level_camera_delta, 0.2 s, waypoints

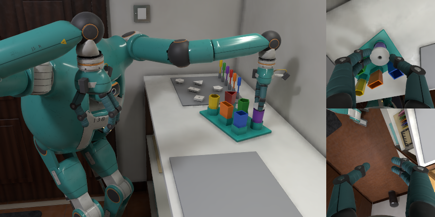R -164 366 661, 0 100 -1, 95 0 -30, 48, tips 0 -33 145, 12 32 147, -12 33 146. L 364 471 1010, 2 100 1, -25 1 -97, 38, tips 0 27 145, 12 -28 146, -12 -28 146. Base. Camera 1434, 0 44 90, 100 -1 0

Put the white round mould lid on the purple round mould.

R500500500t500500500i500500500m500500500 L500510501500500500485t500488497i500509498m500509498 B500500500
